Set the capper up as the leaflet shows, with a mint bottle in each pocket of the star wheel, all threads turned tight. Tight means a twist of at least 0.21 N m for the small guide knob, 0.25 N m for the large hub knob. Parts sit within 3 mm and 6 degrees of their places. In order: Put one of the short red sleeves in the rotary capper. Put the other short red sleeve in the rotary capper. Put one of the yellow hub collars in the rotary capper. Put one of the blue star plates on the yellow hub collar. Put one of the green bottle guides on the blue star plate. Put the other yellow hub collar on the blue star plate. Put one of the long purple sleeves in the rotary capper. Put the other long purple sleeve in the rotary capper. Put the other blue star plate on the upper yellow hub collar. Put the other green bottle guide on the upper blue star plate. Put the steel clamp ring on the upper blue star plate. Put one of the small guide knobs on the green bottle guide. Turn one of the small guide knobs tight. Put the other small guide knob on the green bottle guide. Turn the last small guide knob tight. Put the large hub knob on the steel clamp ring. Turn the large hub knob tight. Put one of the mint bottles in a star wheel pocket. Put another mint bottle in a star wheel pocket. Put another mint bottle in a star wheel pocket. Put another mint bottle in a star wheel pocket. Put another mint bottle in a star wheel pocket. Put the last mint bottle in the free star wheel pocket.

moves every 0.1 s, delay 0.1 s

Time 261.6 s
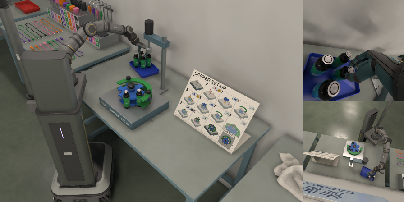C539 R488738680500600500599500489020t513521605i520552606m505553605e406668630

Ri499497498
R499495500i499495499m500495499
R499486500t500509498m500495498
R499476500500499500500
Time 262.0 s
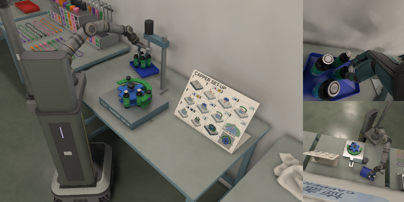C539 R488738680500600500599500489018t513523604i520553606m505553606e406668630

R500469499
R497463492500498500500
R493458481500497500500t501511497i499495498m500495498
R488456467t501513497i499494498m500494498
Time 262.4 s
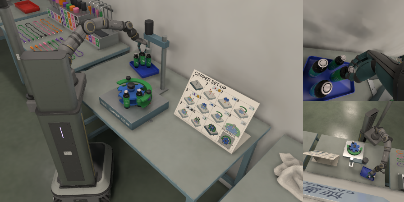C539 R488728679500600500600500490018t513522604i520552606m505553605e405663628

R484459454t501514497i499493498m500493498
R483464445e477449462
R483469441t501513496
R484473438500501501500
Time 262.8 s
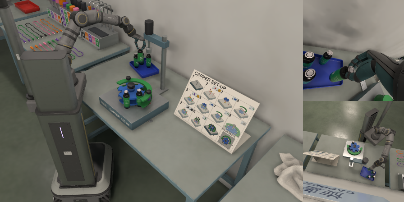C539 R483715664501600500600499492017t513523605i520552606m505553606e398647619

R485477436500503501500
R488479435499504501500
R492481433499505500500
R497483433499506500500
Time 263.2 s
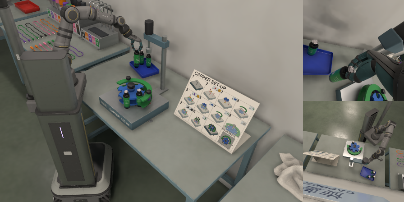C539 R479708643500600501599500490017t513523604i520552606m505553606e391634605

R502485433500507500500
R508487433500507501500
R514489434499507501500
R519491435499507500500
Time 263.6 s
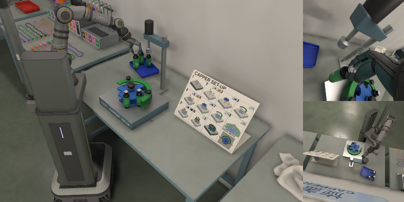C539 R480703621500600501598500482017t513523604i520552606m505553606e387629593

R522494436499507500500
R523496435500507500500
R522498435500507500500
R520499434500506500500
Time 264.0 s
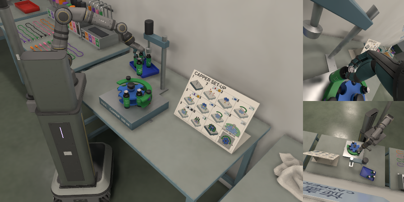C539 R486701602500600500597500476017t513523604i520552606m505553606e388628589

R516501434
R512503439
R508507449499500499500
R505507465499499499500
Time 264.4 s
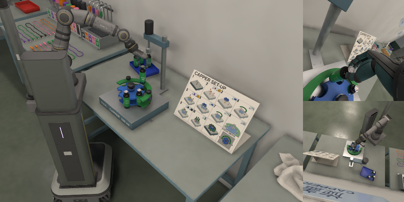C539 R493702578500600501596501471017t513523604i520552606m505553606e392629587

R503504481
R501501493500499500500
hold
hold
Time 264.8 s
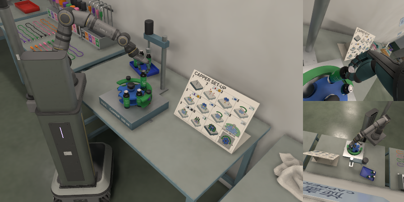C539 R494703571500600500596500472017t513523604i520552606m505553606e394630585

hold
R498503501498500499500
R497507501497500498500
R497512502
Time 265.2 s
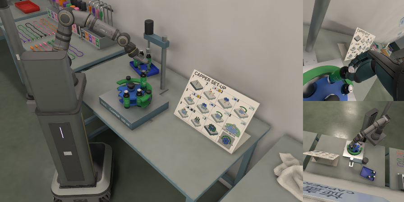C539 R494704571501600499596499472017t513523604i520552606m505553606e394630585

R498514502498500499500
R499520501
R499526501
R499532501
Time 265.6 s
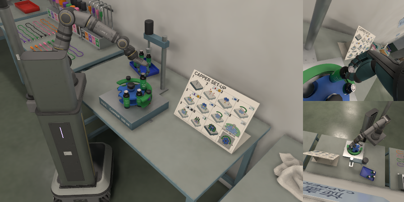C539 R493708571502600497596498472017t513523604i520552606m505553606e395630586

R499535501
R499534501
R499530501t501510497i499495498m499494497
R499521501t500503499i500498499m500498499
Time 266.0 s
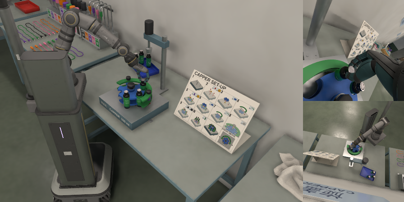C539 R493720571502600497596498472017t513523604i520552606m505553606e400632589

Rt500499500i500501500m500501500
R499504501t500499500i500502500m501502500
Rt500499500i500502500m500502500
Rt500498500i500502500m500503500
Rt500495500i500507500m500507500
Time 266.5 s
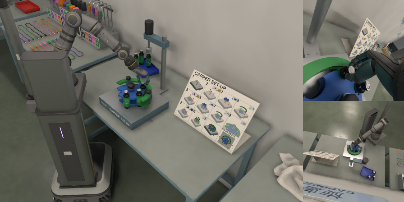C539 R493725571502600497596497472021t513521604i520554606m506555606e402634589

Rt500496500i500506500m500506500
Rt500499500i500504500m500503500
R500495502i500501500
R500487505
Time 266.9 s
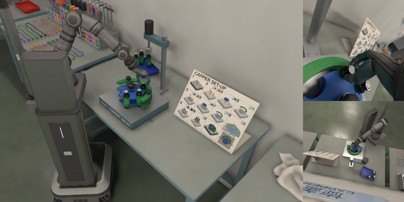C539 R493725571502600497596498472031t513517604i520560606m505561606e402634589

R499481514500499500500
R497481527500497500500
R495485542500496500500
R494490556500495501500
